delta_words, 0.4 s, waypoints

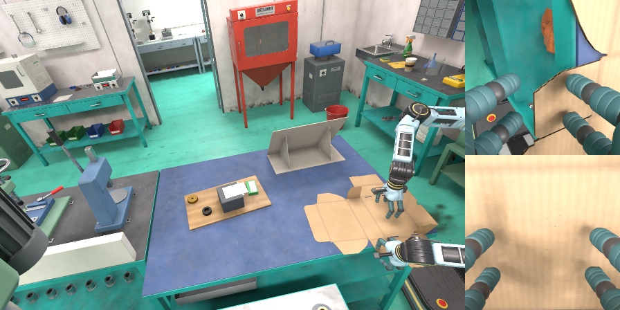R 581 909 735, 0 100 0, -2 0 100, 75, tips 19 -46 131, 19 45 131, -19 45 131, -19 -46 131. L 478 930 530, 0 86 50, -2 -50 86, 35, tips 18 26 131, 19 -25 131, -19 -25 131, -19 26 131. Base. Camera 936, -8 58 81, 99 13 0

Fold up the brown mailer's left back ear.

R right 27 down 18 away 4 tipaway 0 open 1t500500500i500500500m500501500r500500500 L up 12 away 27 tipaway 0 open 1t500499500i500500500m500500500r500500500 B500500500
